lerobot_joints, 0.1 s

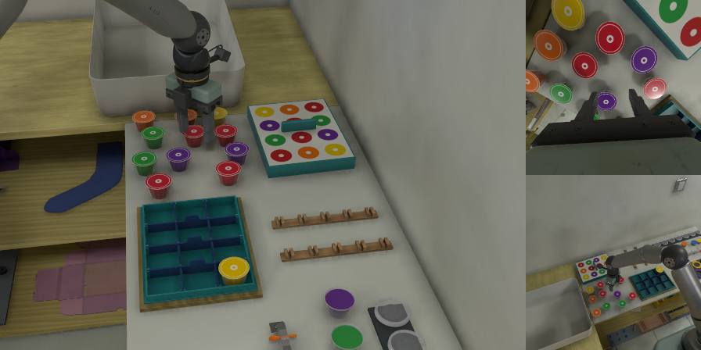R joints -17 40 15 94 -13 48 -8, 532 258 82, 0 -1 -100, 71 -71 0, 56. Torso joints 500. Camera 471 -909 843, 14 79 -60, 99 -17 1
{"j1.pos": -17.3, "j2.pos": 39.7, "j3.pos": 14.6, "j4.pos": 94.1, "j5.pos": -13.0, "j6.pos": 48.1, "j7.pos": -7.6, "grip.pos": 51, "t1.pos": 500.3}

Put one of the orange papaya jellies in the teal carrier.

{"j1.pos": -22.7, "j2.pos": 42.4, "j3.pos": 14.6, "j4.pos": 88.8, "j5.pos": -13.0, "j6.pos": 50.6, "j7.pos": -3.1, "grip.pos": 51, "t1.pos": 500.3}
